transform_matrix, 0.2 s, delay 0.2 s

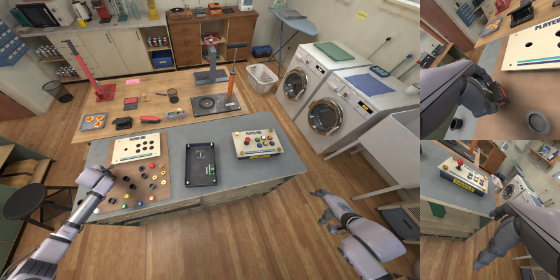R 399 -420 194, 0 0 -100, 100 0 0, 96, tips 15 -12 123, 26 105 124, 5 106 125, -16 106 122, -40 102 103. L 371 643 70, 0 1 -100, -45 -90 0, 40, tips 15 -19 124, 23 -74 125, 5 -74 125, -11 -40 60, -27 -38 55. Base. Head 11 57. Camera 228 14 855, 53 11 -84, 20 -98 0
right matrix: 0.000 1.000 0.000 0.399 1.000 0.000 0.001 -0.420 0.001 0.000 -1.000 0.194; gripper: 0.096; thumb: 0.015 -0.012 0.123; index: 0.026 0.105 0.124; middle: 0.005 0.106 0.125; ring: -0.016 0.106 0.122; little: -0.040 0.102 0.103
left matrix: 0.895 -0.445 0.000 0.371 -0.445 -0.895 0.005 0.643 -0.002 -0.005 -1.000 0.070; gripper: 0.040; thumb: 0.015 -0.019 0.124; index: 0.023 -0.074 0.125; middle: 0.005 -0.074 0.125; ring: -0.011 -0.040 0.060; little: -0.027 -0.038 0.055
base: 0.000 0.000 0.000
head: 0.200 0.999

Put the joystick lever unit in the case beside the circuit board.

right matrix: 0.000 1.000 0.000 0.398 1.000 0.000 0.001 -0.421 0.001 0.000 -1.000 0.194
left matrix: 0.895 -0.446 -0.001 0.370 -0.446 -0.895 0.004 0.642 -0.003 -0.003 -1.000 0.097; gripper: 0.025; thumb: 0.018 -0.047 0.116; index: 0.022 -0.059 0.122; middle: 0.005 -0.060 0.121; ring: -0.011 -0.041 0.057; little: -0.027 -0.039 0.053
head: 0.197 1.000
